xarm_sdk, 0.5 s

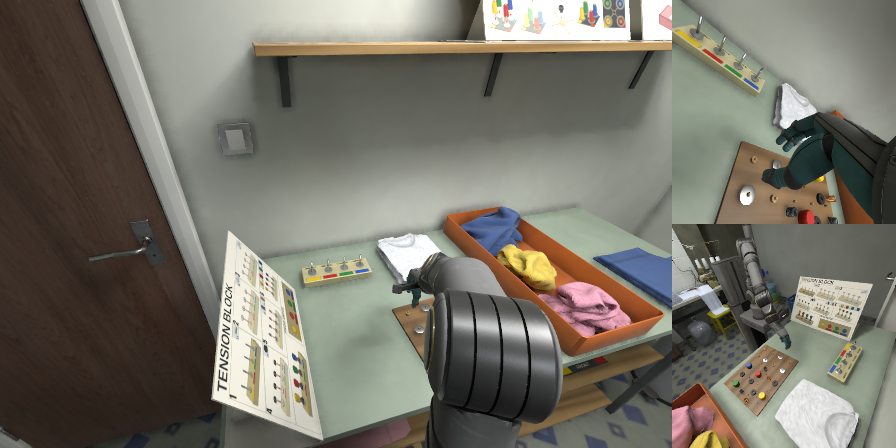R 453 -192 920, 1 0 -100, 93 -37 1, 36, tips 13 15 105, 20 64 106, 5 64 105. Base. Camera 24 135 1482, 80 -22 -56, -27 -96 0
arm.set_servo_cartesian([453.2, -192.3, 920.4, 179.6, -0.3, 68.4])
arm.set_gripper_position(378)
arm.move_thumb(12.8, 15.1, 104.8)
arm.move_index(20.5, 63.6, 105.6)
arm.move_middle(5.4, 63.5, 105.5)
base.move(0.0, 0.0, 0.0)

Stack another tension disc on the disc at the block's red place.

arm.set_servo_cartesian([421.8, -210.6, 868.7, 179.7, 0.1, 66.5])
arm.set_gripper_position(377)
arm.move_thumb(12.9, 14.9, 104.9)
arm.move_index(20.4, 63.6, 105.5)
arm.move_middle(5.3, 63.6, 105.4)
